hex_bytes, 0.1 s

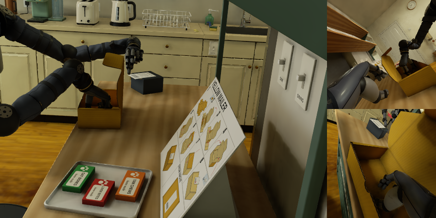R -223 547 1341, -2 100 -1, 77 2 64, 31, tips 15 24 125, 24 70 126, 6 71 125, -10 40 66, -21 39 59. L -124 422 1584, 2 71 -71, -11 70 70, 31, tips 15 -24 125, 24 -69 126, 6 -69 126, -10 -40 66, -21 -39 60. Base. Camera 1425, 2 35 94, 100 -5 0

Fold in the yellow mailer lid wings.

800800800800800800A128008008008008008008008008008008008008008008008227AC860800800800AE3800800800800800800800800800800800800800800800800800800
